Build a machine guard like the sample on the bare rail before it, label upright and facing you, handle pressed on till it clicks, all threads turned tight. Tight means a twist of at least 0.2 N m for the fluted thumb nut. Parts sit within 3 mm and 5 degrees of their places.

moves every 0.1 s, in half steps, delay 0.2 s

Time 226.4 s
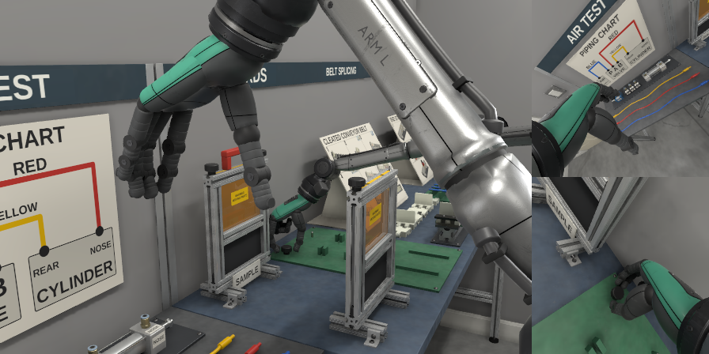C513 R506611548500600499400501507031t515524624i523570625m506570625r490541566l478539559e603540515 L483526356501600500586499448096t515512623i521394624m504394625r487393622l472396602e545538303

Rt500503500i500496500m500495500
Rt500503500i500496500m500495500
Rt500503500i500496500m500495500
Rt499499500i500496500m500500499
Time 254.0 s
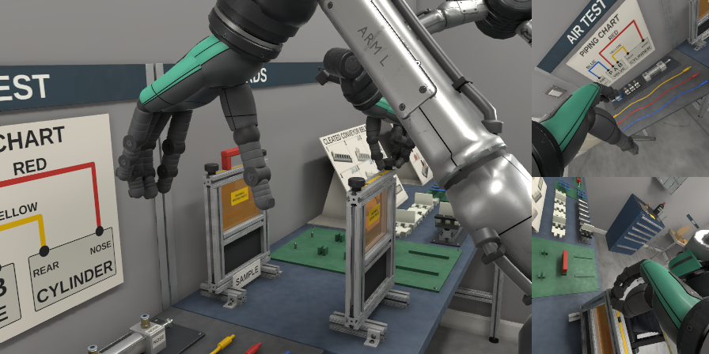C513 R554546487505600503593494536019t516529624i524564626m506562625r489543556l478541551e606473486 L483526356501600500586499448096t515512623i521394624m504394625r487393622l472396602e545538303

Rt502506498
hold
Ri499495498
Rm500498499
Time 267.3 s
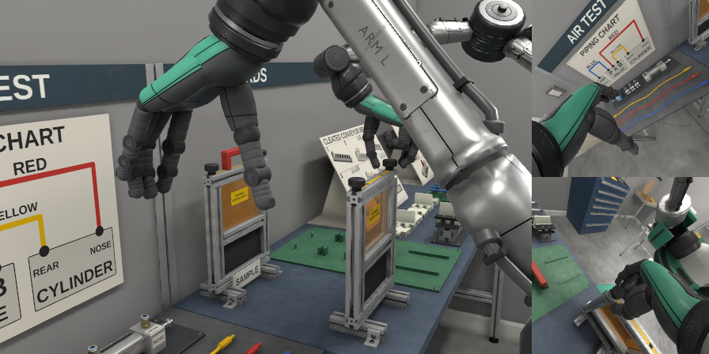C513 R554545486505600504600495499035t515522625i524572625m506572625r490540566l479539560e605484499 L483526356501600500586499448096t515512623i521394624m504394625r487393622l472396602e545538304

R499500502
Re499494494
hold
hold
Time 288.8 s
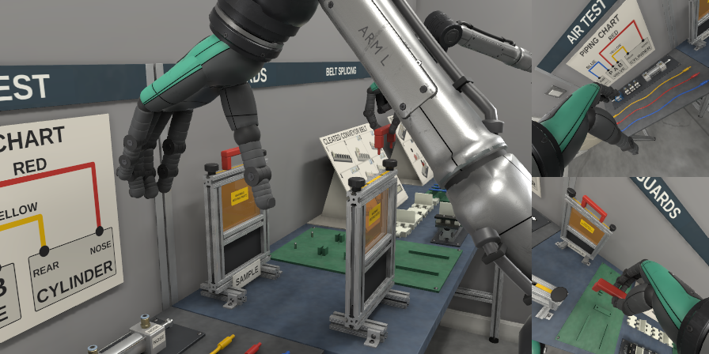C513 R557532509500600500414500551013t515532624i523560626m506560625r490543556l478542551e656508526 L483526356501600500586499448096t515512623i521394624m504394625r487393622l472396602e545538304

R465482387e425446478
R466482388e424446470
R465482390e422448463
R469496404e431460465
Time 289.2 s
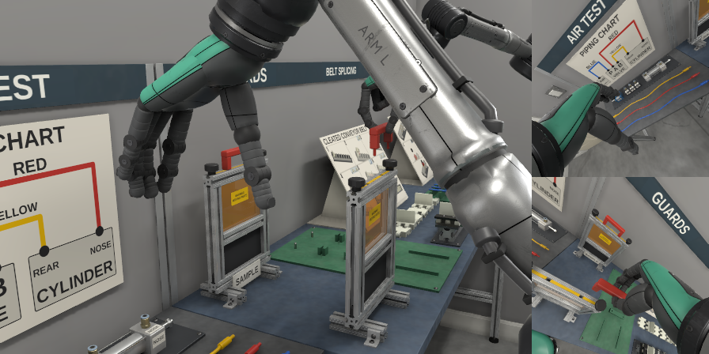C513 R550528487500600499414500551013t515532624i523560626m506560625r490543556l478542551e642498523 L483526356501600500586499448096t515512623i521394624m504394625r487393622l472396602e545538304

R478520426e446476475
R485538455
R495542481
R500534497
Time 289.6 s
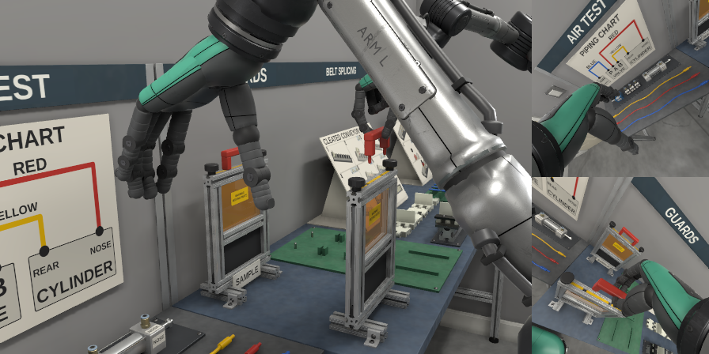C513 R544529469500600499414501551013t515532624i523560626m506560625r490543556l478542551e628489517 L483526356501600500586499448096t515512623i521394624m504394625r487393622l472396602e545538304

hold
hold
hold
R498502499500498503500
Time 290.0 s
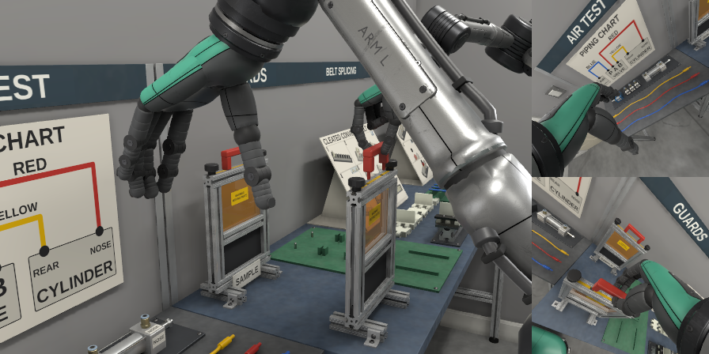C513 R544535468500600499414501551013t515532624i523560626m506560625r490543556l478542551e625491517 L483526357501600500586499448096t515512623i521394624m504394625r487393622l472396602e545538304

R498506499499498504500
R499512502499498504500
R499512502
R500514500
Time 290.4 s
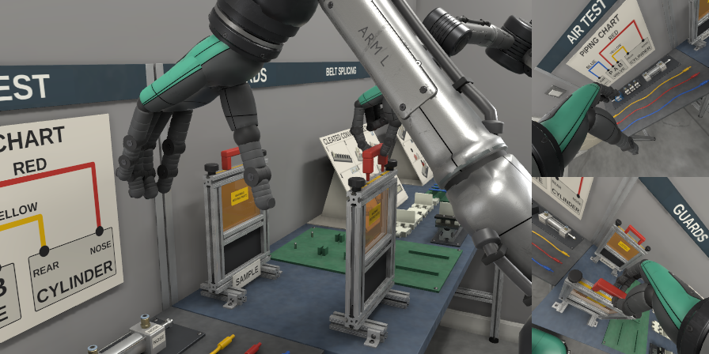C513 R543536467498600499413499550013t515532624i523560626m506560625r490543556l478542551e626491517 L483526356501600500586499448096t515512623i521394624m504394625r487393622l472396602e545538304

R501514498
R500514500
R500512500
hold
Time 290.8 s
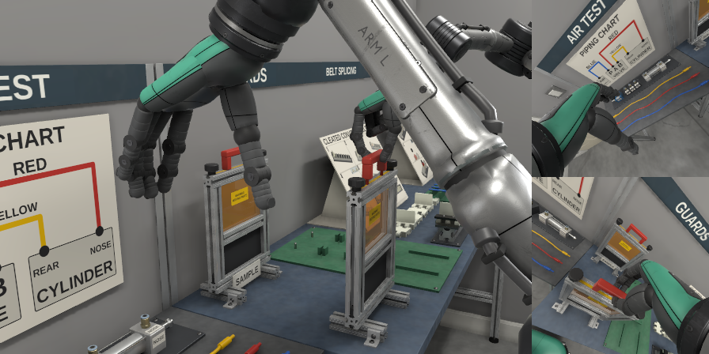C513 R543539467498600499413498549013t515532624i523560626m506560625r490543556l478542551e626492518 L483526356501600500586499448096t515512623i521394624m504394625r487393622l472396602e545538304

hold
hold
Rt501521492i498488495m500490495
R500500500t503533485i497482492m500484492r500500501l500500501
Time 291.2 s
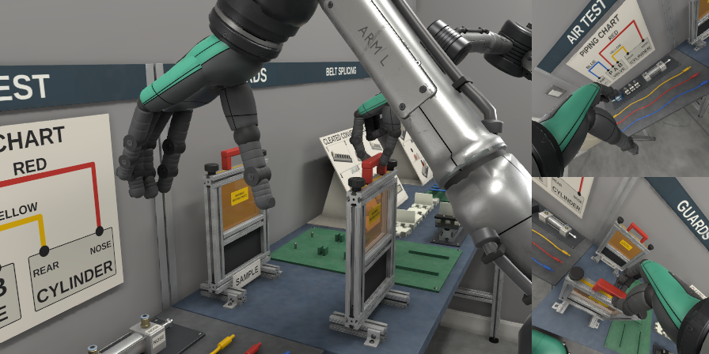C513 R543540467498600499413499549013t515532624i523560626m506560625r490543556l478542551e626493518 L483526356501600500586499448096t515512623i521394624m504394625r487393622l472396602e545538304

R500504500t505538481i497480490m499482490
R500508500t505538481i497479491m498481490r499500500
R502510501r500500499
R502512501l500500499
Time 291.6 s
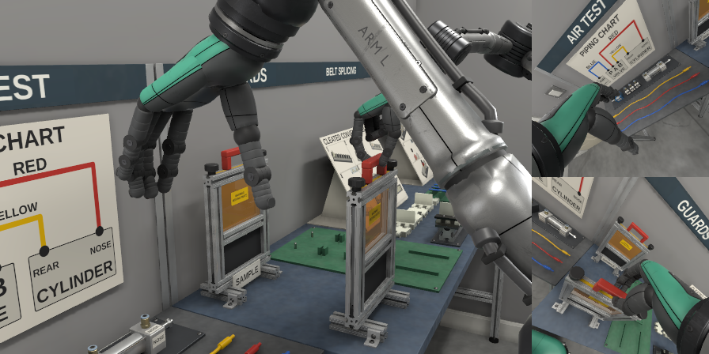C513 R543540467498600499413498549011t514533624i522559625m503559624r490543557l478542552e625493518 L483526356501600500586499448096t515512623i521394624m504394625r487393622l472396602e545538304

R500516500
R500518500
R503522500
R502524501
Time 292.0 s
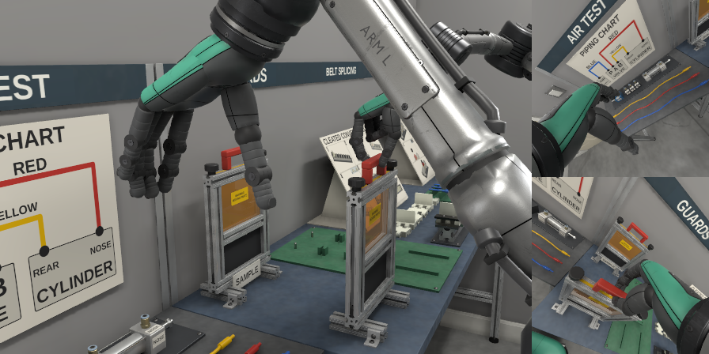C513 R543541467497600499413498550011t514533624i521559625m509559624r490543556l478542551e625493518 L483526356501600500586499448096t515512623i521394624m504394625r487393622l472396602e545538304

R502526501t506539480i500480491m496482491
R500528500
R501530498
R500528497500498497500
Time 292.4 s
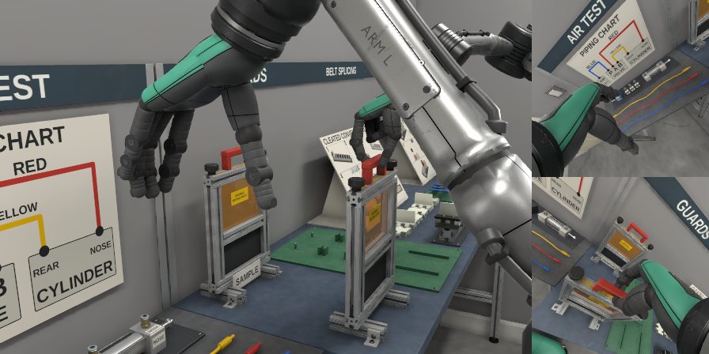C513 R543541468496600499413497550011t515533624i525559625m508559624r490543556l478542551e626494518 L483526356501600500586499448096t515512623i521394624m504394625r487393622l472396602e545538304

R500520497i493481492
R500510497e502494497
R500502497e502494497
R500496497e503494497
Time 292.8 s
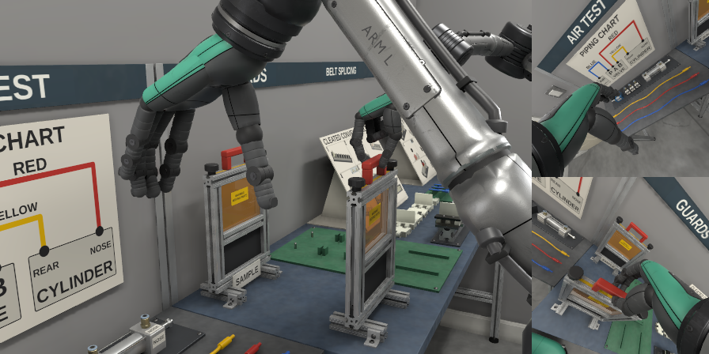C513 R543541468496600499413497550011t516533624i526559625m507559624r490543556l478542551e626494519 L483526356501600500586499448096t515512623i521394624m504394625r487393622l472396602e545538304

R500492497
R500490497
R500490497
hold
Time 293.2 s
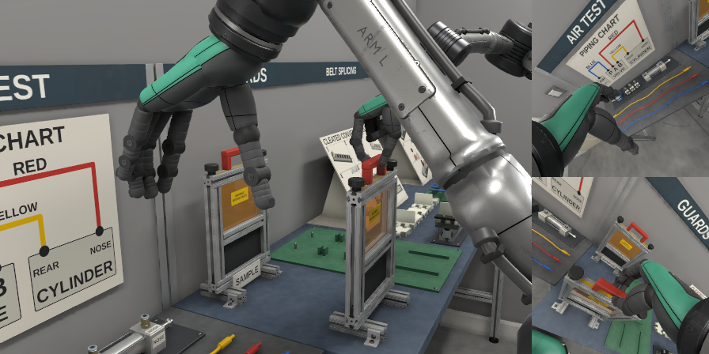C513 R543541468498600499413499549011t516533624i526559626m507559625r490543556l478542551e626493518 L483526357501600500586499448096t515512623i521394624m504394625r487393622l472396602e545538304

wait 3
R501496498t502521493i497490497m499490496
R501500498t499500500i500499500m500499500
Rt500499500i500501500m500501500
Rt500499500i501502500m500502500
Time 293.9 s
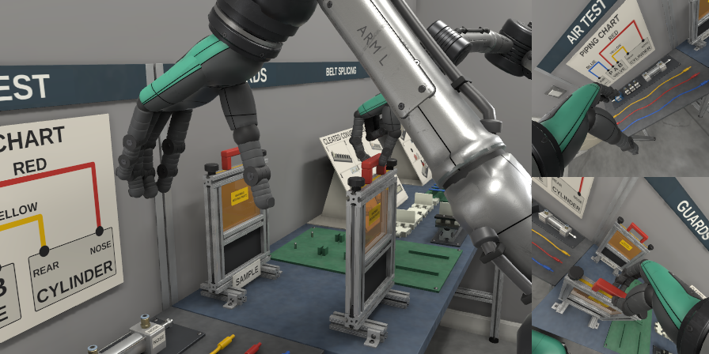C513 R543540468497600499413498549012t516532624i526559626m507560625r490543556l478542551e626492518 L483526357501600500586499448096t515512623i521394624m504394625r487393622l472396602e545538304

Rt501500499i500502499m500502499
Rt501498499i500502499m500502499
Rt500493500i499509500m500508500r500499504l501499503
Rt500492500i499510500m499509500
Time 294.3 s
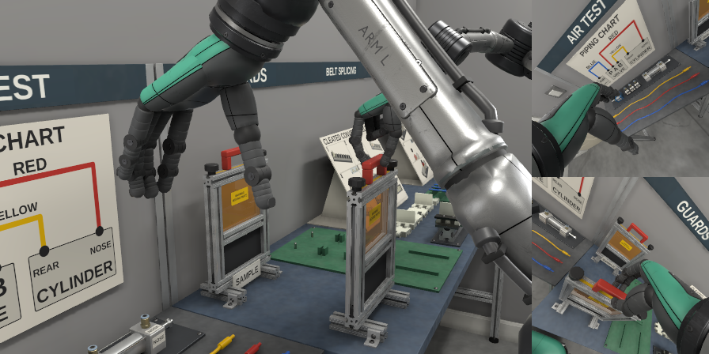C513 R543540467497600499413498549017t515530624i526562626m507562625r490543556l478542551e626493518 L483526356501600500586499448096t515512623i521394624m504394625r487393622l472396602e545538304

Ri498507500r500497504l501498506
Rt500498500r500499505l500499504
Ri499500500r500499505l500500502
R502502501r500500504l500500502
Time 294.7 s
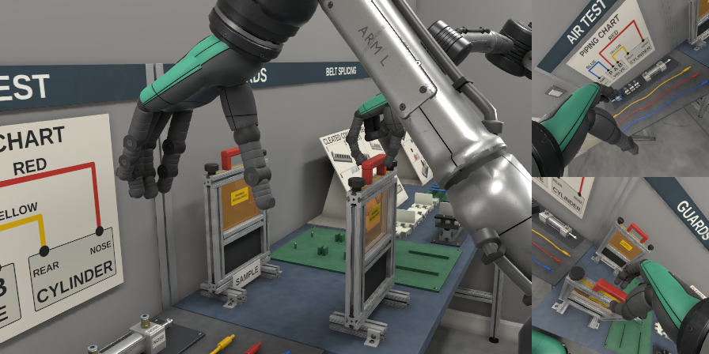C513 R543540467497600499413498549033t515522624i525571625m507571625r490541560l478540554e626493518 L483526356501600500586499448096t515512623i521394624m504394625r487393622l472396602e545538304

Rl501499502
Rl501499502
Rr500500501
Rl500500501
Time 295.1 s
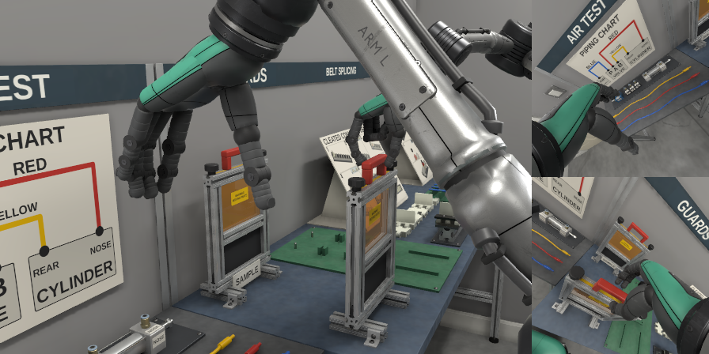C513 R543540468497600499413498549034t515522624i524571625m506571625r490540565l478539558e626493518 L483526356501600500586499448096t515512623i521394624m504394625r487393622l472396602e545538304

hold
R500490500t500494500i500506500m500506500
R500474500t500488500i500512500m500512500
R503456505t500488500i500512500m500511500
R512442517i500507500m500507500
R526442541
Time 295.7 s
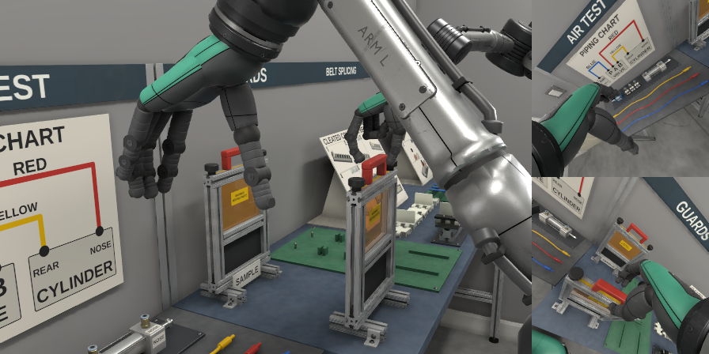C513 R543538468497600499413498549046t515517624i524577625m506577625r490540566l479539559e626492518 L483526356501600500586499448096t515512623i521394624m504394625r487393622l472396602e545538304

R542454569e569516522
R554468592501502498500e587528529
R561472600
R561472600
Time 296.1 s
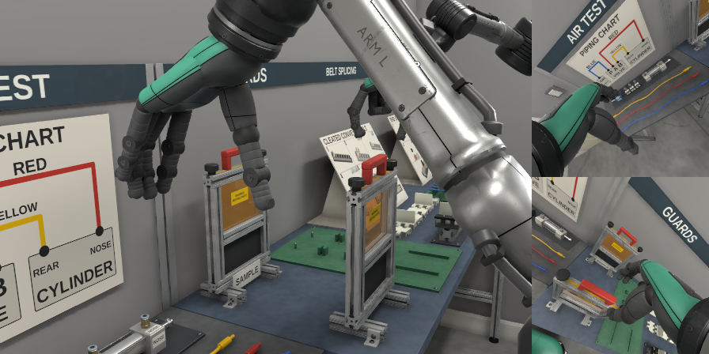C513 R548528475497600499413498549060t515509624i524584625m506584625r490540566l479539559e634493520 L483526356501600500586499448096t515512623i521394624m504394625r487393622l472396602e545538304

R559472596501500496500
R552474588
R546476577
R535488562
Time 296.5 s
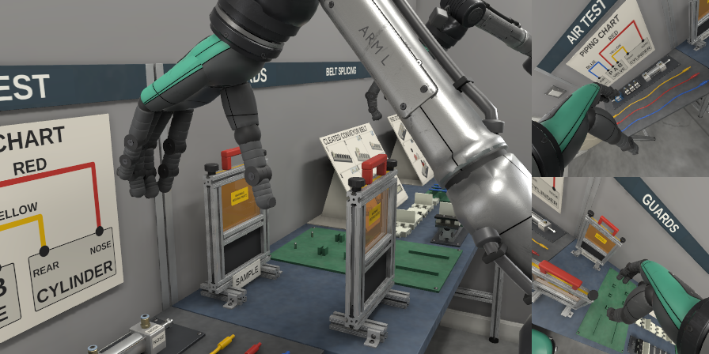C513 R560523495498600499413499550060t515509624i524584625m506584625r490540566l479539559e652502525 L483526356501600500586499448096t515512623i521394624m504394625r487393622l472396602e545538304

R524504540501502498500
R512512520
R505508507
hold
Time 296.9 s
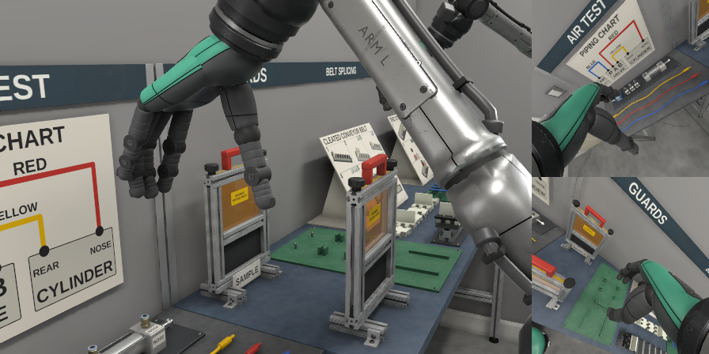C513 R567520508499600499413500550060t515509624i524584625m506584625r490540566l479539559e660508526 L483526356501600500586499448096t515512623i521394624m504394625r487393622l472396602e545538304

hold
R500500500
hold
hold
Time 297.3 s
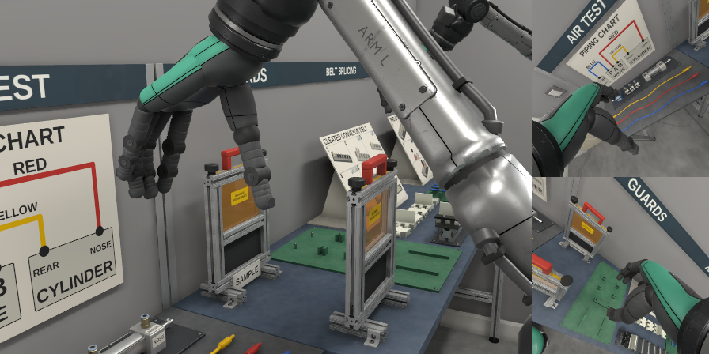C513 R568521509500600500414500550060t515509624i524584625m506584625r490540566l479539559e661509526 L483526356501600500586499448096t515512623i521394624m504394625r487393622l472396602e545538304

hold
hold
hold
hold
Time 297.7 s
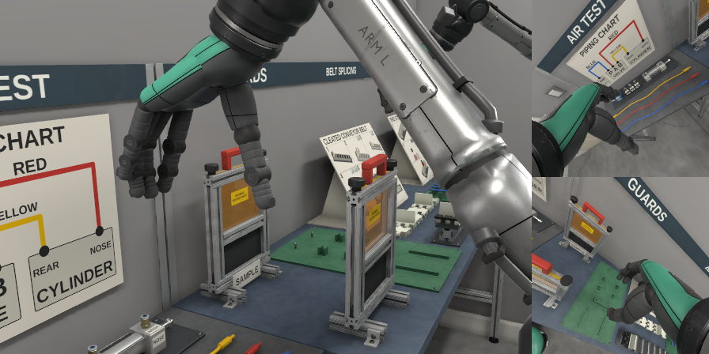C513 R568521509500600500414500551060t515509624i524584625m506584625r490540566l479539559e661509526 L483526356501600500586499448096t515512623i521394624m504394625r487393622l472396602e545538304

hold
hold
hold
hold
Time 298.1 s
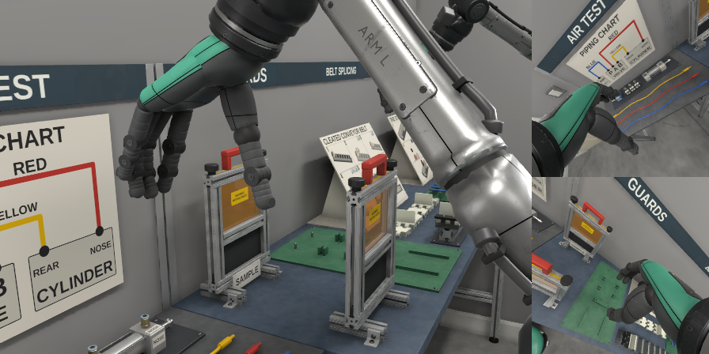C513 R568521509500600500414500551060t515509624i524584625m506584625r490540566l479539559e661509526 L483526356501600500586499448096t515512623i521394624m504394625r487393622l472396602e545538304

done
